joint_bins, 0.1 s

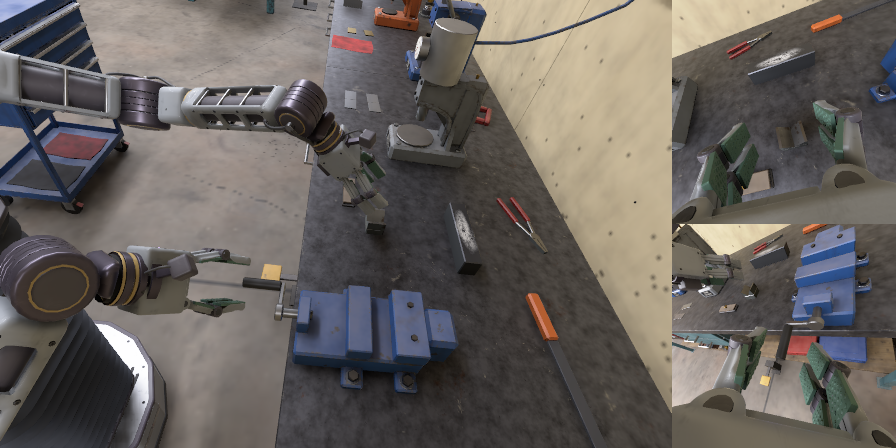R joints 43 26 -48 119 -148 76 77, 588 35 114, 63 46 -62, 1 -81 -59, 55. L joints 58 35 -40 79 -143 70 25, 827 296 112, 71 0 -71, -1 -100 -1, 82. Torso joints 297. Camera 704 -270 599, 7 68 -73, 99 4 13

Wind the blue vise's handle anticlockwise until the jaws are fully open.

129 127 128 125 131 128 127 126 128 126 127 124 127 125 127 187 128
